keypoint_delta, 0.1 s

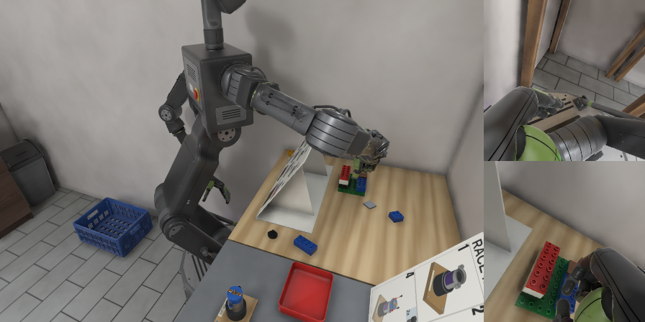R 381 606 849, -13 99 6, 48 1 88, 0, tips 18 36 106, 18 57 108, 7 43 74, -10 40 66, -21 39 60. L -168 908 1107, -6 63 -78, -97 -21 -10, 96, tips 15 12 123, 21 -106 124, 4 -106 125, -12 -107 122, -28 -104 102. Base. Camera 1464, -2 53 85, 100 4 0

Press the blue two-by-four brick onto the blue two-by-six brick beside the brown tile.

R499500499501499501501499501t500500500i500500500m500500500r500500500l500501500 L499500500t500500500i500500500m500500500r500500500l500500500 B498499454
